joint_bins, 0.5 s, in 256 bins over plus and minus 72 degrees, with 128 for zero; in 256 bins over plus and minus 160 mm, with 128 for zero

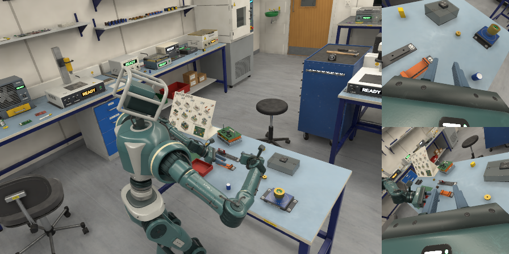R joints 32 67 -43 107 127 -32 137, 495 -196 1013, 48 82 -31, 76 -56 -32, 36. L joints 57 32 -93 110 6 -48 -112, 471 -18 874, 65 -50 -58, -61 -79 1, 36. Torso joints 427. Base. Camera -305 -1067 1883, 42 76 -50, 83 -54 -12

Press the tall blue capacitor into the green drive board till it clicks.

128 128 128 128 128 128 128 84 123 110 121 128 122 122 125 90 128 128 128 128
